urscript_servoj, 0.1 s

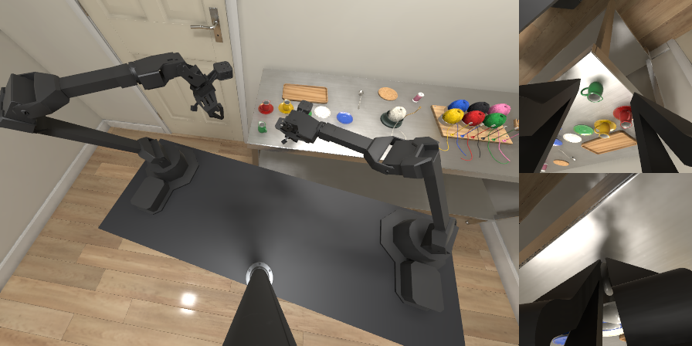R joints 68 47 58 -23 74 87, 346 17 42, 37 -10 -92, 24 97 -1, 4. L joints 41 -32 129 2 64 -6, 252 298 197, 24 -24 -94, 71 70 0, 42. Camera -148 19 665, 41 13 -90, 31 -95 0
servoj([1.1787, 0.8124, 1.0052, -0.4075, 1.2971, 1.5232]) # right
rq_move(240) # right
servoj([0.7085, -0.5579, 2.2511, 0.0317, 1.1085, -0.0983]) # left
rq_move(93) # left

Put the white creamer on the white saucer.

servoj([1.1667, 0.7560, 0.9910, -0.3978, 1.3286, 1.4342]) # right
rq_move(255) # right
